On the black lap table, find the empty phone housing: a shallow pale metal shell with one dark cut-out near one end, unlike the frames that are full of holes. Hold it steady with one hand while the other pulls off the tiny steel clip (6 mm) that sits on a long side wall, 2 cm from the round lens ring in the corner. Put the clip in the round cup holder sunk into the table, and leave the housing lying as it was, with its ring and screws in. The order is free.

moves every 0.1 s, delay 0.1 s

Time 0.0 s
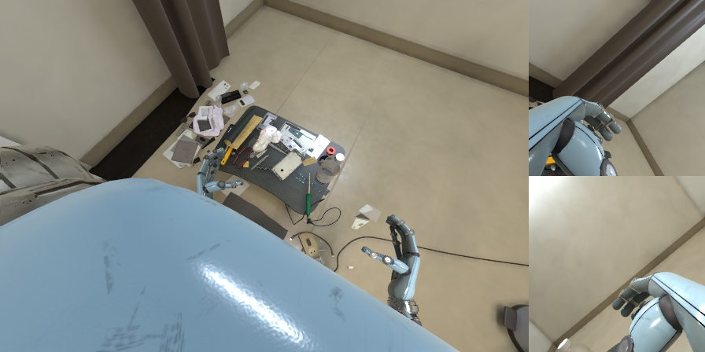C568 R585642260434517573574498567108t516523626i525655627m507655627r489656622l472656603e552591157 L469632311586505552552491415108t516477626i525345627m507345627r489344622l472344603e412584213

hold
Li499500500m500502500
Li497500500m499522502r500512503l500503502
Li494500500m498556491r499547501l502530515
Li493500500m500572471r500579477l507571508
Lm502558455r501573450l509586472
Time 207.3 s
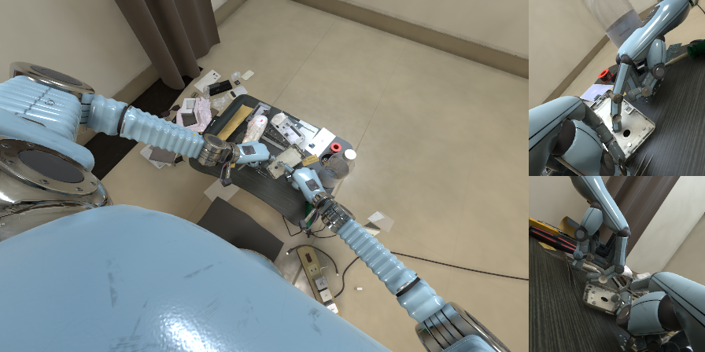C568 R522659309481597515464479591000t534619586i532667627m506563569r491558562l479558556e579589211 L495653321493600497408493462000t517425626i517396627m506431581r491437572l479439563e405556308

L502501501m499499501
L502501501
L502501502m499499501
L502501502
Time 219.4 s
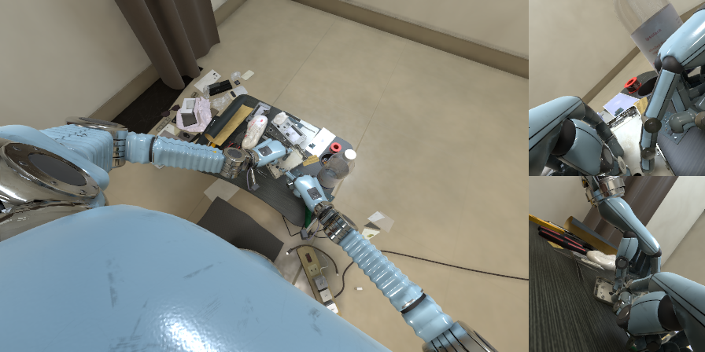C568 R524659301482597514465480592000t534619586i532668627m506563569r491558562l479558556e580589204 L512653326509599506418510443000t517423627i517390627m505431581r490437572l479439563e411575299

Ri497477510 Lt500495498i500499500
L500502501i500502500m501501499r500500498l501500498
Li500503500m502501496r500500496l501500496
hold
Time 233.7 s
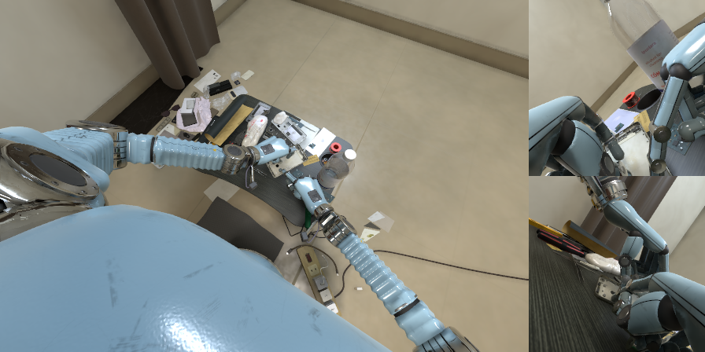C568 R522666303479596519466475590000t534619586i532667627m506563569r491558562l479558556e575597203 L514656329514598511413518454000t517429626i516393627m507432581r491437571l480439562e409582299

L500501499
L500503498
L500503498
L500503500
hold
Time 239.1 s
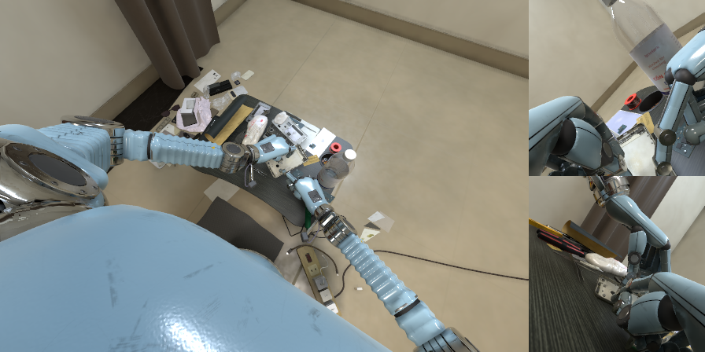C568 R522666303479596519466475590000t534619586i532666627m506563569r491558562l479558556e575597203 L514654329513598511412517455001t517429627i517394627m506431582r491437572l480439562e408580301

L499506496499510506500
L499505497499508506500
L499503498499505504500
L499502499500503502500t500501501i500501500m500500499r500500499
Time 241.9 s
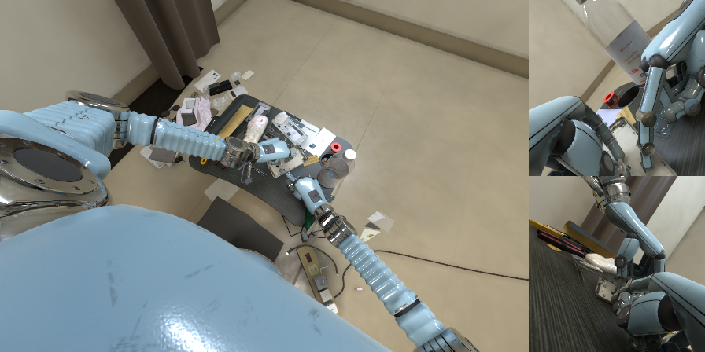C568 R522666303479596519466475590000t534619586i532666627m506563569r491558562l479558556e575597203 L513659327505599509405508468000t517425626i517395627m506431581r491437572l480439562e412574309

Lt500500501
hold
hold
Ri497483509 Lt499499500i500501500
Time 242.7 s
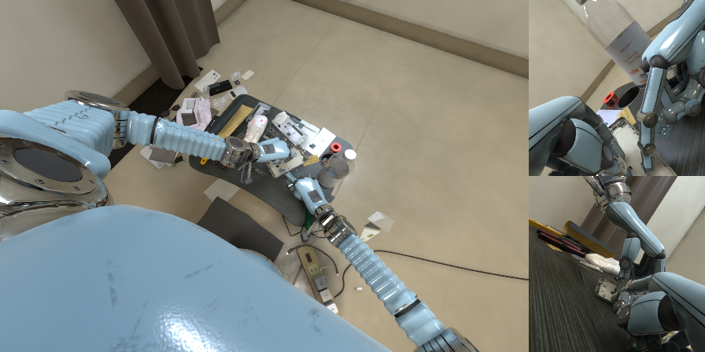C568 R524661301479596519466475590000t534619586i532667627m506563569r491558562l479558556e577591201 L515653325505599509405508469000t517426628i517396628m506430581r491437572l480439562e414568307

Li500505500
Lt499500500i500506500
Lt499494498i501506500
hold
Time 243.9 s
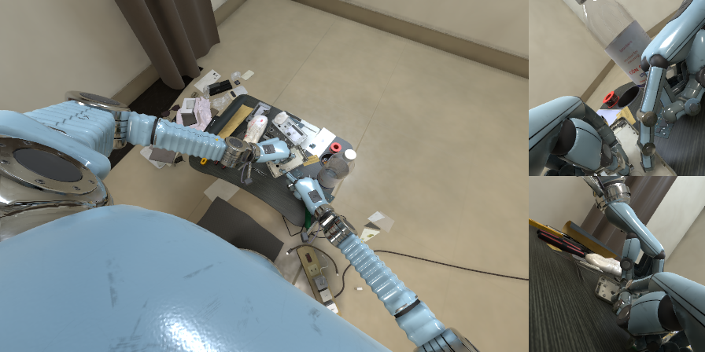C568 R522666303479596519466474590000t534619586i532667627m506563569r491558562l479558556e575597203 L513659327505599509405508468000t517419626i520404627m505429579r491437567l479439559e412574309

L500501501
Ri497482508
L500502500
Lm500501497
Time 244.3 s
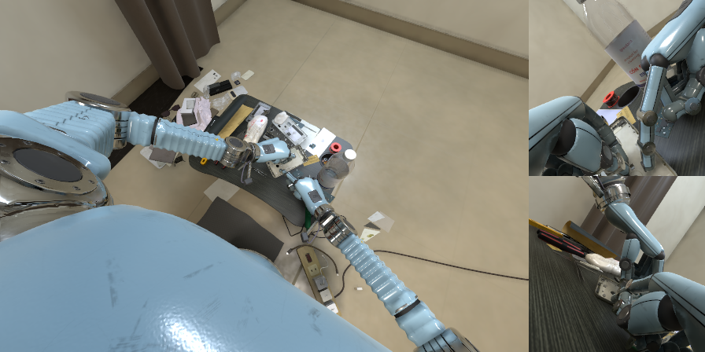C568 R522666303479596519466474590000t534619586i532666627m506563569r491558562l479558556e575597203 L513659328505599509405508468000t517418625i520404627m505429578r491437565l479439557e412574309

hold
Lt499497499i500504499m500500496r499499498l500500499
Lr500500496l500500497
Lm501500496
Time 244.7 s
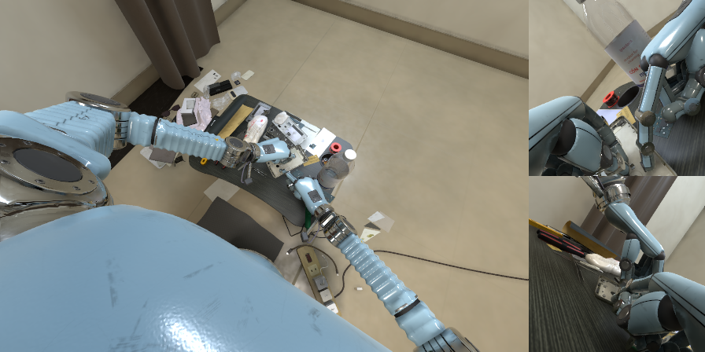C568 R524661301479596519466474590000t534619586i532666627m506563569r491558562l479558556e577591201 L515653326505599509405508469000t517418625i520405627m505429577r490437564l479439556e414569307

Ri497484508 Lm501500496r500500496l501499497
Ll500499497
Li499503499r499499498
Lt499497499m501501496r499499498l500500498
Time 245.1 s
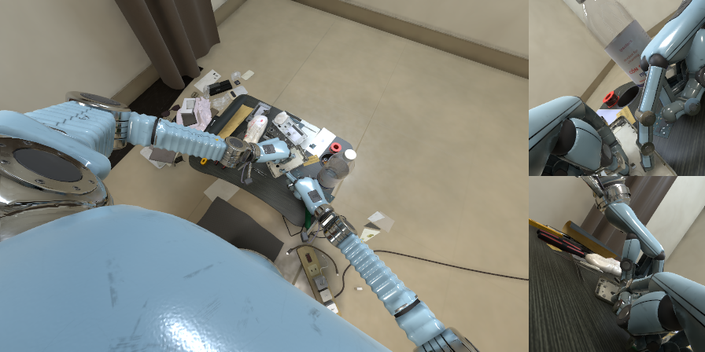C568 R522666303479596519466475590000t534619586i531666627m506563569r491558562l479558556e575597203 L513659328505599509405508468000t517418625i519405627m506428576r491437560l479438552e412574309

Ri498484509 Lr499498498
Lt499499500i500501500
Lm500501496r500499502l501500502
L500503500m500502497r501500504l501501503
Lt499496498i501504499m500503498r501501504l501501504
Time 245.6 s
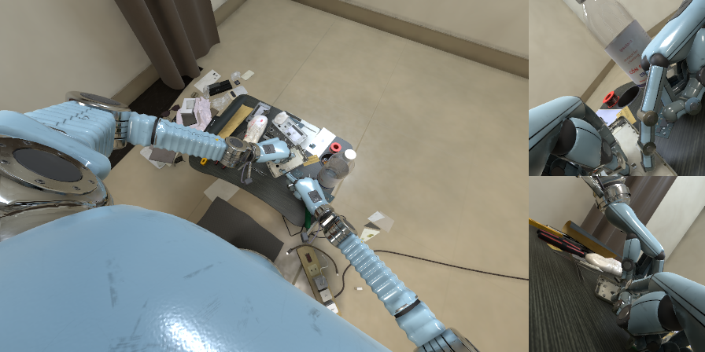C568 R524661301479596519466475590000t534619586i532667627m506563569r491558562l479558556e577591201 L515653326505599509405508469000t518418626i519405627m506428575r490436558l478438551e414568307

L500504500t499495498i501505499m500502497r500500501l501500501
Lm501501496r499500498l501499498
Ri497484508 Li500505499
Lr499499497l500500497
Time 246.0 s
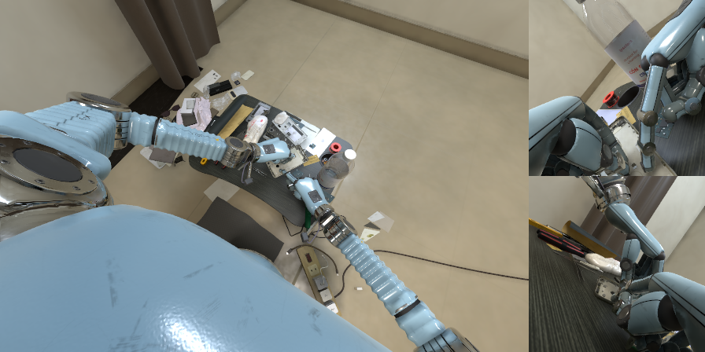C568 R524661301479596519466474590000t534619586i532667627m506563569r491558562l479558556e577591201 L515653326505599509405508469000t518418625i519406627m506429576r491436561l479438554e414569307

Ll500500498
Ri497483508 Li500504499
hold
L499504501t499493497i500506498l501500500
Lt500488495i502513495r500500502l501500501
Lt501481491i504521491
Ri498484508 Lt500481491i504522491r500500501l501500500
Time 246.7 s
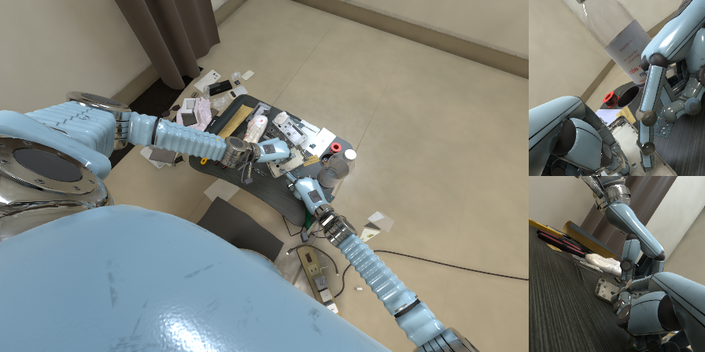C568 R524661301479596519466474590000t534619586i531666627m506563569r491558562l479558556e577591201 L515653326505599509405508469000t518417625i519406627m506428575r490436559l478438552e414569307

Lt500481491m501501496r500500499
Lr500499498l500500499
Ri498484507 Lm501501496
Ll500500499
Lm500501496
Ri497484508 Ll501500499
Ri497483509
hold
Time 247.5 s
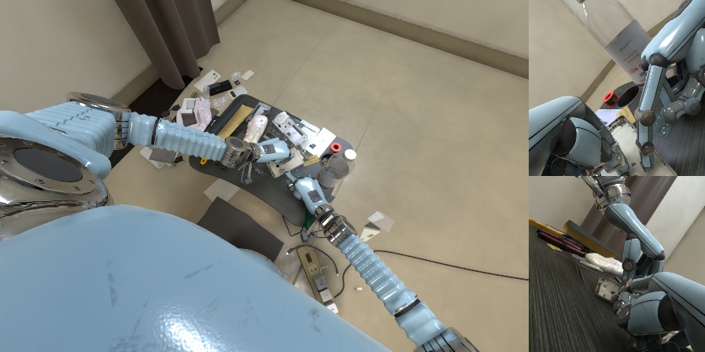C568 R524661301480596519466475591000t534619586i532667627m506563569r491558562l479558556e577591201 L515653326505599509405508469000t518416625i518406627m506426574r490435558l478438551e414569307

R501508498i497483509
R500505499i497484509
R500503500 L500502500
R500500499
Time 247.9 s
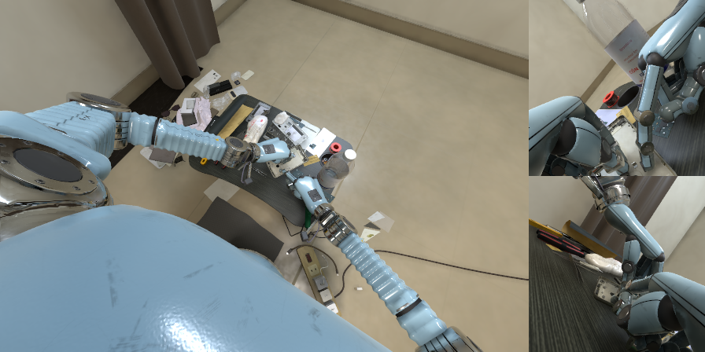C568 R522666303480596518466476591000t534619586i531664629m506563569r491558562l479558556e576597203 L513659328505599509405508468000t518416625i518406627m506426574r490435558l478438551e413575309

R501492496i498488506 L500500500
R502484491497500498500i499488505 L499499500t500483492m501501497
R501479482500500500500i500496501 L499497499t500488495i503515495m501502499r500500502l501500502
R501477473502500501500i501506497 L500494498t499500499i500501499m501504503r500503506l501501505e501493505
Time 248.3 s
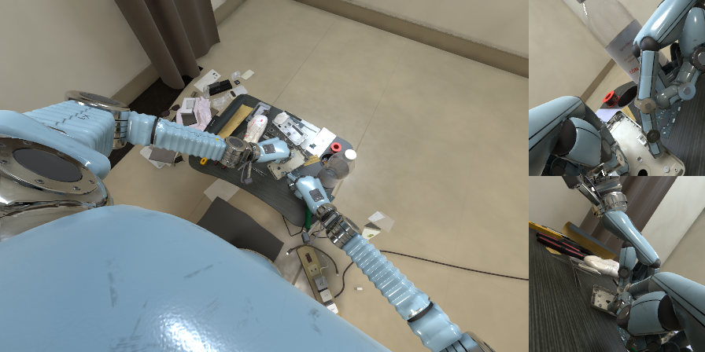C568 R522660300482597516466478591000t534619586i529651635m506563569r491558562l479558556e579594202 L513658327505599509405508468000t518416625i518406627m506426574r490435558l478438551e412574309

R502480467503500501500i502512494 L503492496499499500500t498508501i498491500m500505507r500502511l502503508e502492507
R501483465504500501500i502513494 L504492494498498501500t498508501i498490500r500501506l501501508e503494506
R501486463505500502500i501508495 L503494494i498492501r500500503
R501488463505501502500 L502495497499499500500r500500503l500499503
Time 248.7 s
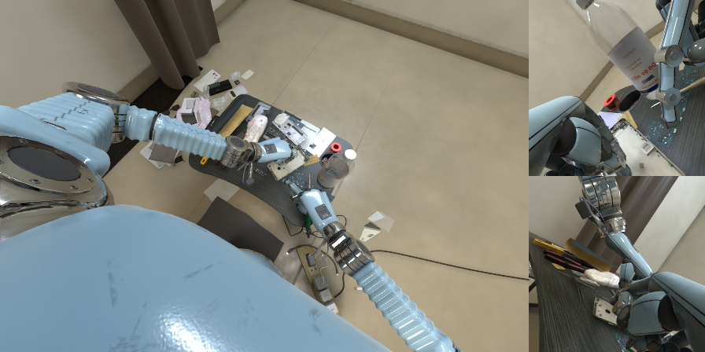C568 R523652286480596521466473590000t534619586i532665629m506563569r491558562l479558556e581590187 L514655325504600507406506466000t518425626i518398627m506430579r491437567l479440560e413571311

R501492468504501502500i500501499 L501498498l501500502
R501494475503500501500 Lt499500500r500500503
R501496482502500501500 Lt498501500m501499501r500499502
R500497487
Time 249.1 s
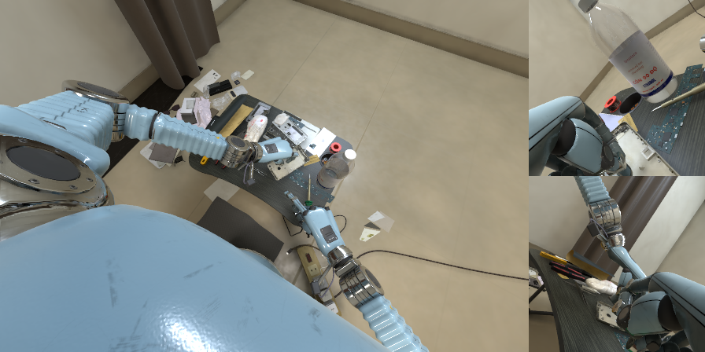C568 R523648274478594526468468589000t534619586i532666627m506563569r491558562l479558556e576586170 L514655325504600507406506466000t519423626i517396628m506433581r491437570l479440563e413571311

R500499493
R500500497
hold
R500500500501500500500
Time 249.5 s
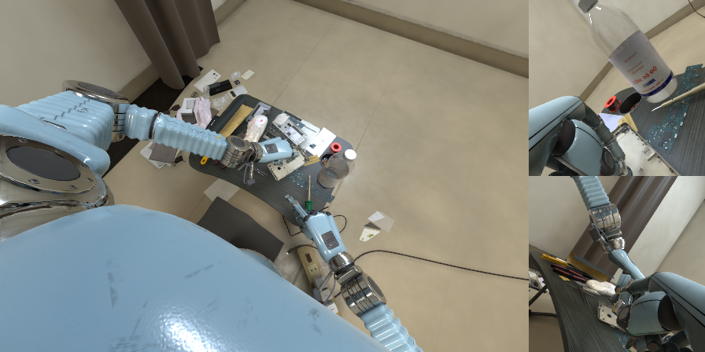C568 R523647272478594527468467589000t534619586i532666627m506563569r491558562l479558556e575585166 L514655325504600507406506466000t518425626i517396628m507432581r491437571l480440563e413571311

hold
hold
hold
hold
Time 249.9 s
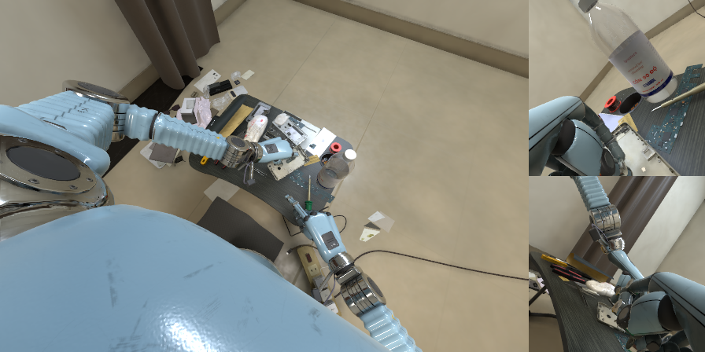C568 R523647272478594527468466589000t534619586i532666627m506563569r491558562l479558556e574585166 L514655325504600507406506466000t518425626i517396628m507432581r491437571l480440563e413571311

hold
hold
hold
hold
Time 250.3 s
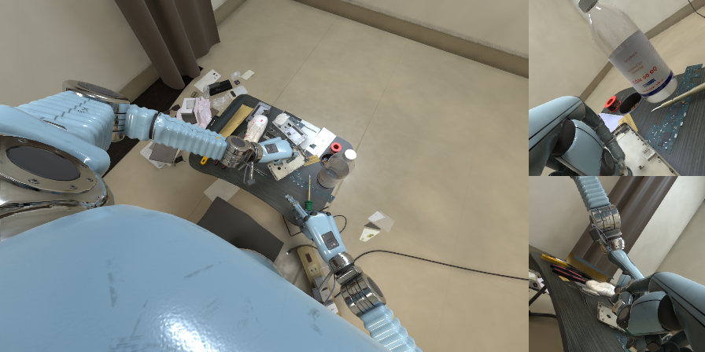C568 R523647272478594527468466589000t534619586i532666627m506563569r491558562l479558556e574585166 L514655325504600507406506466000t518425626i517396628m507432581r491437571l480440563e413571311

hold
hold
hold
hold
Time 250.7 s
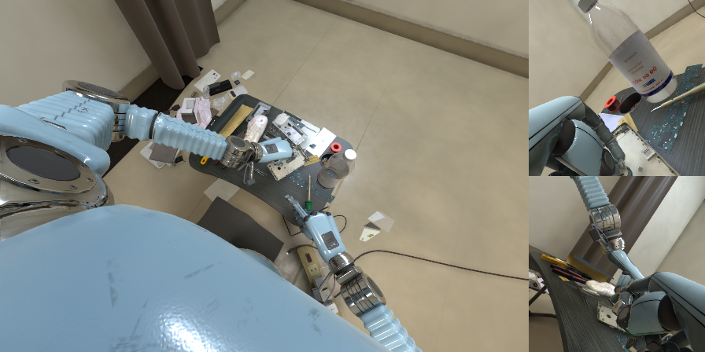C568 R523647272478594527468466589000t534619586i532666627m506563569r491558562l479558556e574585166 L514655325504600507406506466000t518425626i517396628m507432581r491437571l480440563e413571311

hold
hold
hold
hold
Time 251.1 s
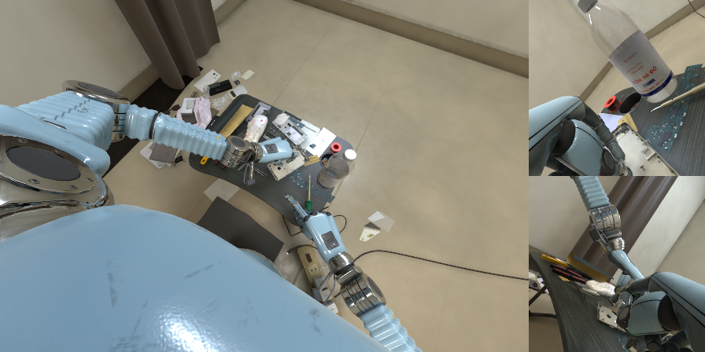C568 R523647272478594527468466589000t534619586i532666627m506563569r491558562l479558556e574585166 L514655325504600507406506466000t518425626i517396628m507432581r491437571l480440563e413571311

hold
hold
hold
hold
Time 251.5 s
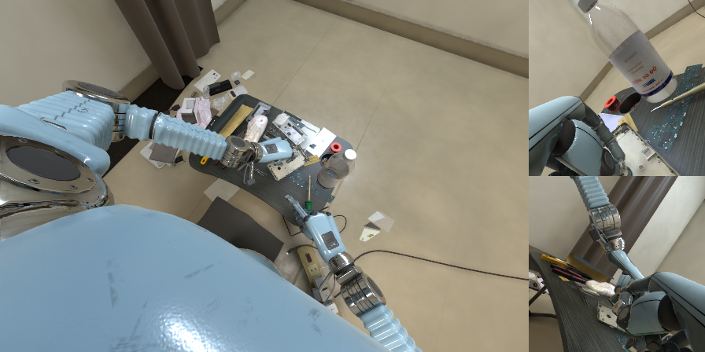C568 R523647272478594527468466589000t534619586i532666627m506563569r491558562l479558556e574585166 L514655325504600507406506466000t518425626i517396628m507432581r491437571l480440563e413571311

hold
hold
hold
hold
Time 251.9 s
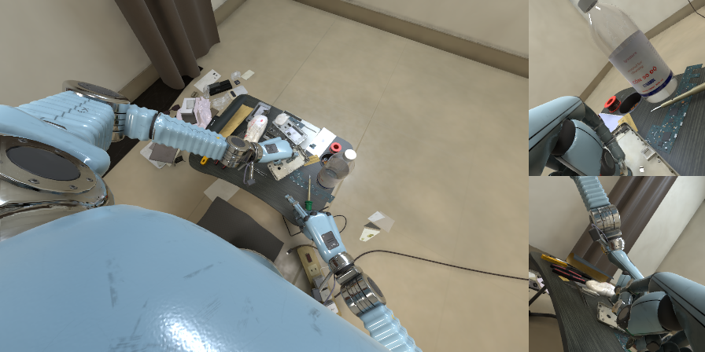C568 R523647272478594527468466589000t534619586i532666627m506563569r491558562l479558556e574585166 L514655325504600507406506466000t518425626i517396628m507432581r491437571l480440563e413571311

hold
hold
hold
hold
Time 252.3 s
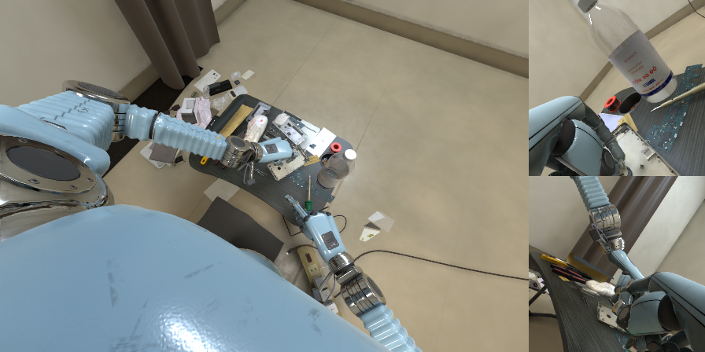C568 R523647272478594527468466589000t534619586i532666627m506563569r491558562l479558556e574585166 L514655325504600507406506466000t518425626i517396628m507432581r491437571l480440563e413571311

hold
hold
hold
hold
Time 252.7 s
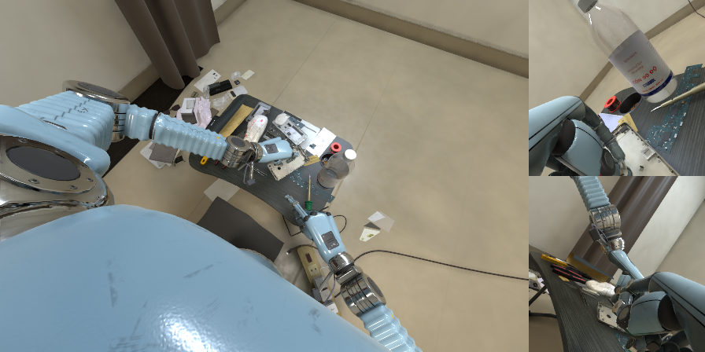C568 R523647272478594527468466589000t534619586i532666627m506563569r491558562l479558556e574585166 L514655325504600507406506466000t518425626i517396628m507432581r491437571l480440563e413571311

hold
hold
hold
hold
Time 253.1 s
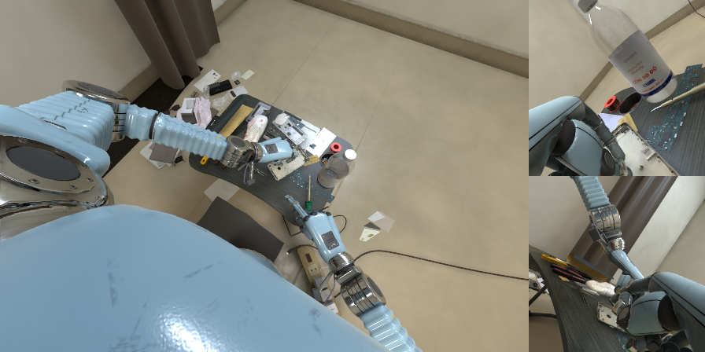C568 R523647272478594527468466589000t534619586i532666627m506563569r491558562l479558556e574585166 L514655325504600507406506466000t518425626i517396628m507432581r491437571l480440563e413571311

hold
hold
hold
hold
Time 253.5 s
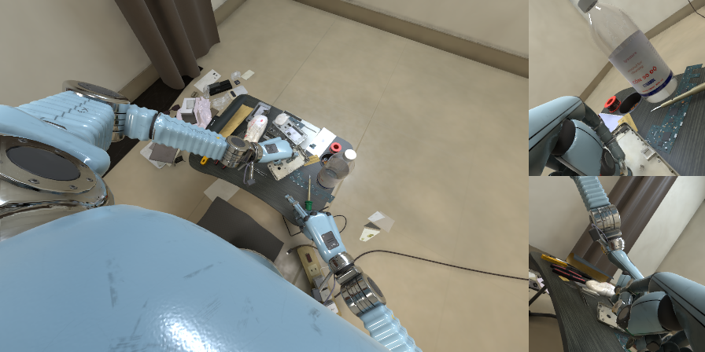C568 R523647272478594527468466589000t534619586i532666627m506563569r491558562l479558556e574585166 L514655325504600507406506466000t518425626i517396628m507432581r491437571l480440563e413571311

hold
hold
hold
hold
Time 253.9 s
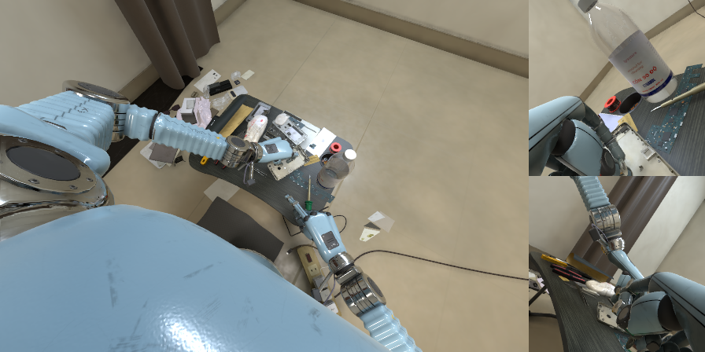C568 R523647272478594527468466589000t534619586i532666627m506563569r491558562l479558556e574585166 L514655325504600507406506466000t518425626i517396628m507432581r491437571l480440563e413571311

hold
hold
hold
hold
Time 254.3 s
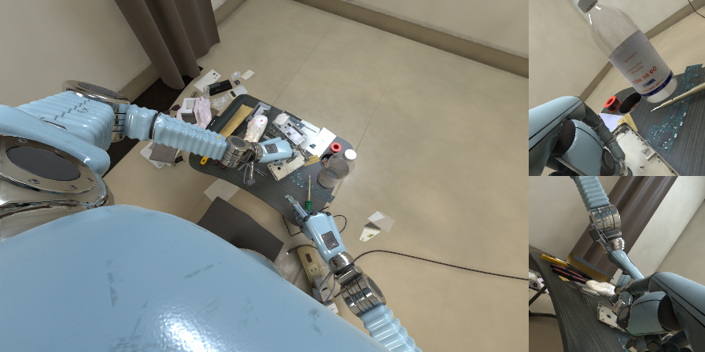C568 R523647272478594527468466589000t534619586i532666627m506563569r491558562l479558556e574585166 L514655325504600507406506466000t518425626i517396628m507432581r491437571l480440563e413571311

hold
hold
hold
hold
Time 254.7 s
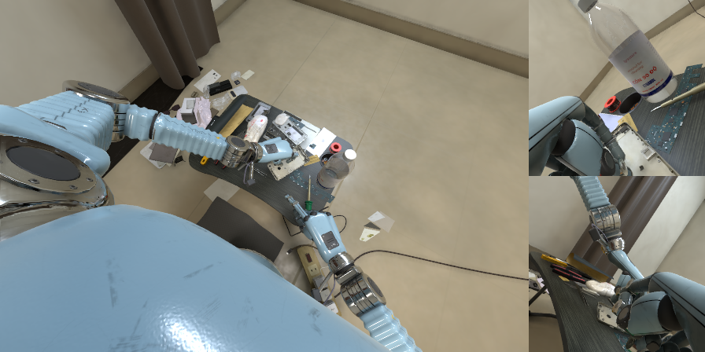C568 R523647272478594527468466589000t534619586i532666627m506563569r491558562l479558556e574585166 L514655325504600507406506466000t518425626i517396628m507432581r491437571l480440563e413571311

hold
hold
L502502495500503502500
L503504490500506502500
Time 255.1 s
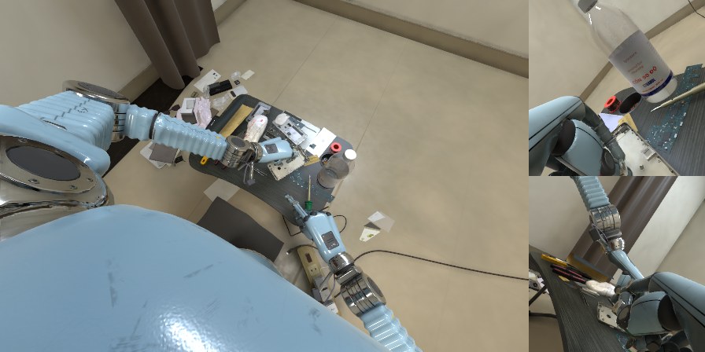C568 R523647272478594527468466589000t534619586i532666627m506563569r491558562l479558556e574585166 L514655325504600507406506466000t518425626i517396628m507432581r491437571l480440563e413571311

L503506491500506502500
L502507494500504502500
L501505497500503501500
L500502498
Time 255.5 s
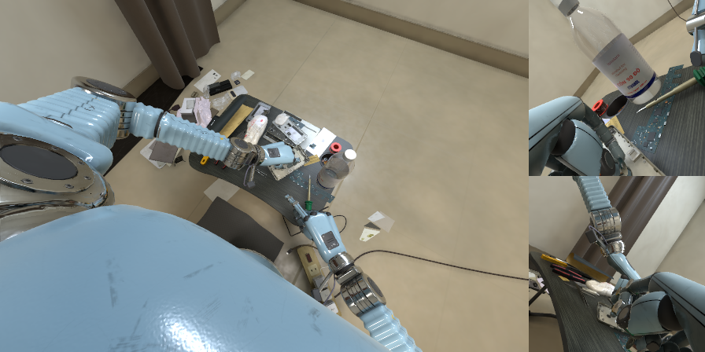C568 R523647272478594527468466589000t534619586i532666627m506563569r491558562l479558556e574585166 L515658321501600507404503474000t518425626i517396628m507432581r491437571l480440563e416571313

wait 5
L500499500
hold
hold
hold
L500501501
L500503501
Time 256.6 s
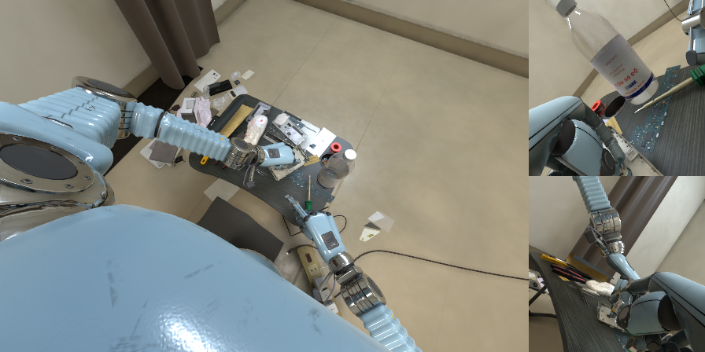C568 R523647272478594527468466589000t534619586i532666627m506563569r491558562l479558556e574585166 L515658321501600507403503475000t518425626i517396628m507432581r491437571l480440563e416571313

L500504500
L500503500
hold
L500501500
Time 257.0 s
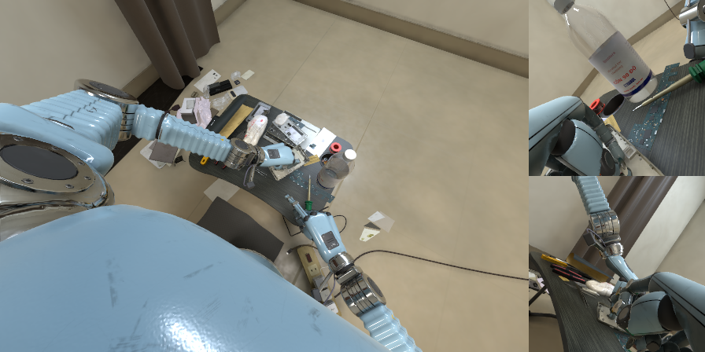C568 R523647272478594527468466589000t534619586i532666627m506563569r491558562l479558556e574585166 L515659321502600507403503475000t518425626i517396628m507432581r491437571l480440563e416572313

hold
L500500500
hold
hold
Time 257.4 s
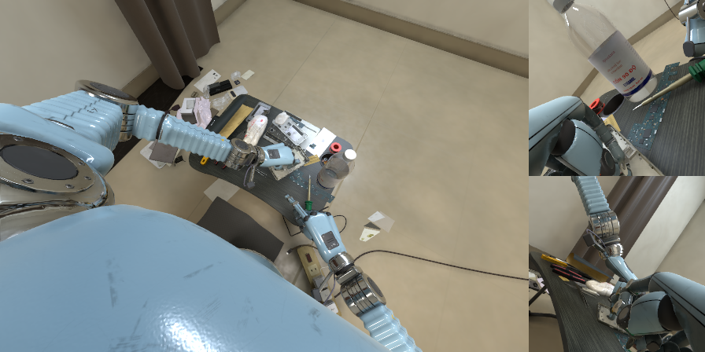C568 R525642270478594527468466589000t534619586i532666627m506563569r491558562l479558556e576579164 L517654319502600507403503475000t518425626i517396628m507432581r491437571l480440563e418566311

hold
hold
hold
hold
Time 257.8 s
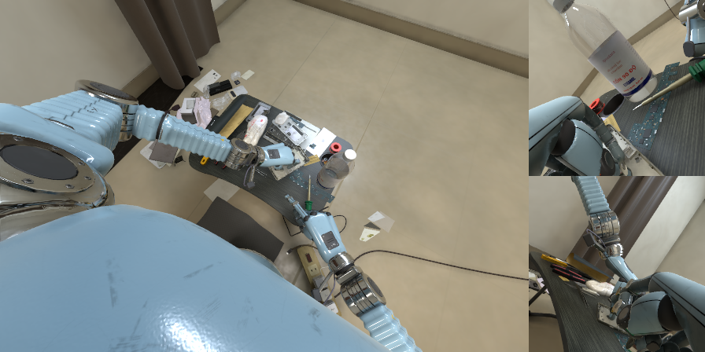C568 R523647272478594527468466589000t534619586i532666627m506563569r491558562l479558556e574585166 L515660321502600507403503475000t518425626i517396628m507432581r491437571l480440563e416572313

hold
hold
hold
hold
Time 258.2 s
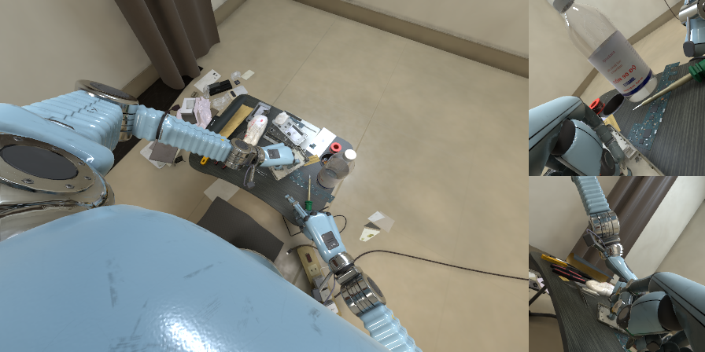C568 R523647272478594527468466589000t534619586i532666627m506563569r491558562l479558556e574585166 L515660321501600507403503475000t518425626i517396628m507432581r491437571l480440563e416572313

hold
hold
hold
hold
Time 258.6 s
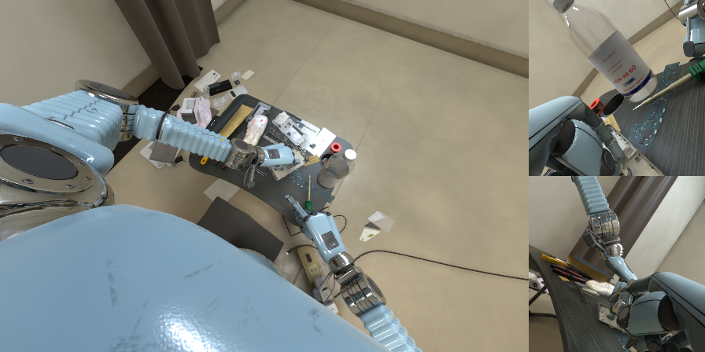C568 R523647272478594527468466589000t534619586i532666627m506563569r491558562l479558556e574585166 L515660321502600507403503475000t518425626i517396628m507432581r491437571l480440563e416572313

hold
hold
hold
hold
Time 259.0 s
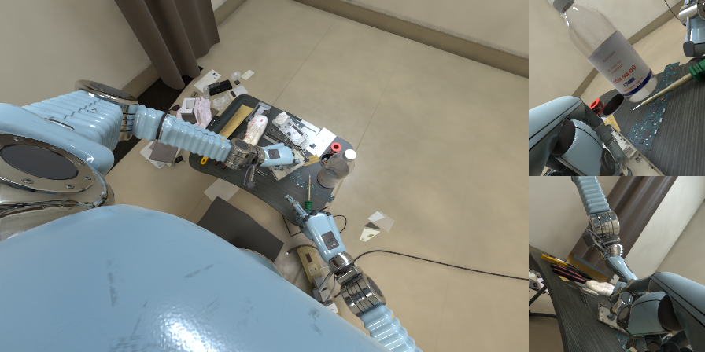C568 R523647272478594527468466589000t534619586i532666627m506563569r491558562l479558556e574585166 L515660321502600507403503475000t518425626i517396628m507432581r491437571l480440563e416572313

hold
hold
hold
hold
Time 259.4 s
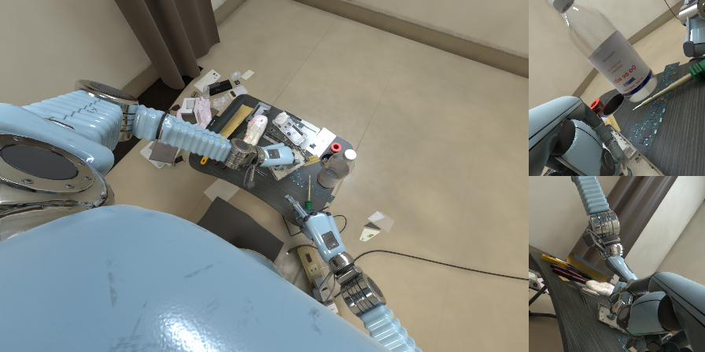C568 R523647272478594527468466589000t534619586i532666627m506563569r491558562l479558556e574585166 L515660321502600507403503475000t518425626i517396628m507432581r491437571l480440563e416572313

hold
hold
hold
hold
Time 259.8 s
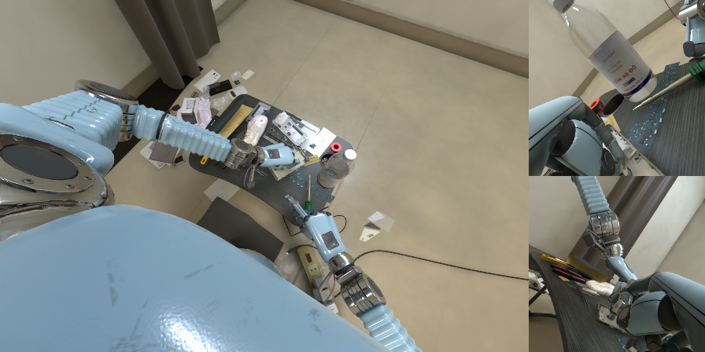C568 R523647272478594527468466589000t534619586i532666627m506563569r491558562l479558556e574585166 L515660321502600507403503475000t518425626i517396628m507432581r491437571l480440563e416572313

hold
hold
hold
hold
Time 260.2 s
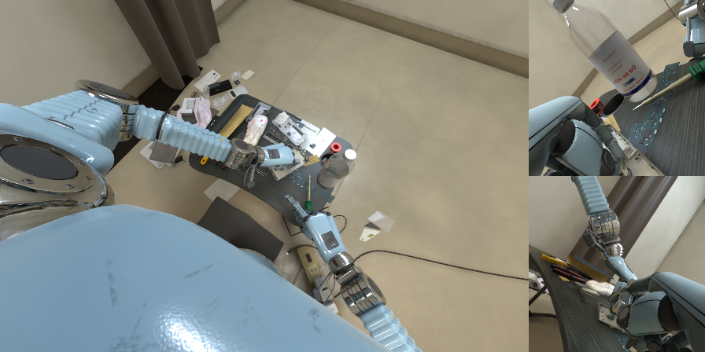C568 R523647272478594527468466589000t534619586i532666627m506563569r491558562l479558556e574585166 L515660321502600507403503475000t518425626i517396628m507432581r491437571l480440563e416572313

hold
hold
hold
hold
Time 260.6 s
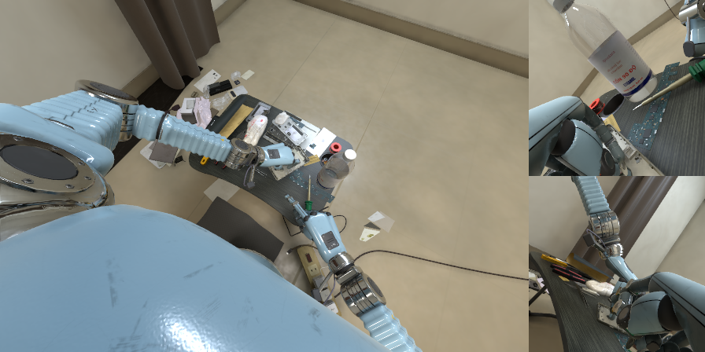C568 R523647272478594527468466589000t534619586i532666627m506563569r491558562l479558556e574585166 L515660321502600507403503475000t518425626i517396628m507432581r491437571l480440563e416572313

R501501511496500499500 L500496500
R502502524493500498500 L499492500
R503504534490500496500 L498489503500499500500
R504506539488501495500 L496488505499497500500
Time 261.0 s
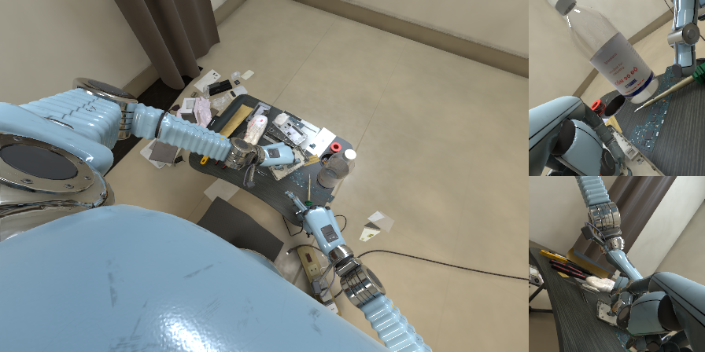C568 R524648277479595523468472590000t534619586i532666627m506563569r491558562l479558556e579586173 L515658321501600507403503475000t518425626i517396628m507432581r491437571l480440563e416571313

R506510540488501495500 L495489507498496499500
R506513538489500495500 L494491510498496499500
R504515530492500496500 L493493511498496499500
R503515522495500498500 L493493511499496499500
